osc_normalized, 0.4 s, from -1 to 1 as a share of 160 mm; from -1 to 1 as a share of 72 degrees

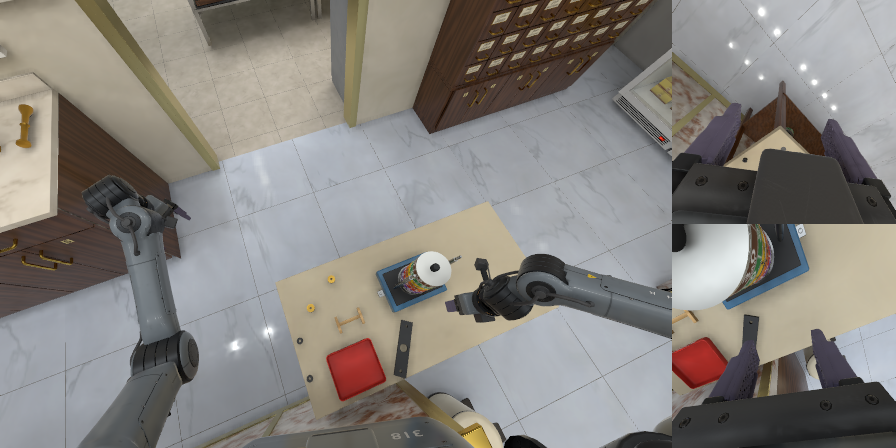R 225 -363 261, 0 0 -100, 2 -100 0, 60. L 508 431 332, 0 0 -100, 81 -58 0, 94. Base. Camera 215 -6 1012, 36 -4 -93, -11 -99 0

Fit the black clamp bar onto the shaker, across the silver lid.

[-0.153, -0.103, -0.212, 0.004, 0.002, -0.128, -0.27, 0.000, 0.000, 0.000, 0.000, 0.000, 0.000, -1.00, 0.000, 0.000, 0.000]
